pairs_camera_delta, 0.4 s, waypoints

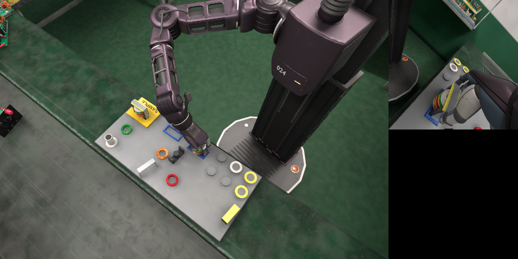R 15 50 885, 1 48 88, 81 52 -29, 39, tips 10 3 104, 13 72 106, 5 37 53, -9 36 47, -18 35 43. Base. Camera 1617, 0 -48 -87

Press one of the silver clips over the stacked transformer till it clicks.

position x=-1 y=-3 z=-5 rotation rx=+0.5 ry=+0.0 rz=+0.0 grip=-15 thumb thumb_x=+5 thumb_y=+41 thumb_z=-9 index index_x=+3 index_y=-38 index_z=-10 middle middle_x=+0 middle_y=+0 middle_z=+0 ring ring_x=+0 ring_y=+0 ring_z=+0 little little_x=+0 little_y=+0 little_z=+0 | base forward=+0 left=+0 turn_left=+0.0
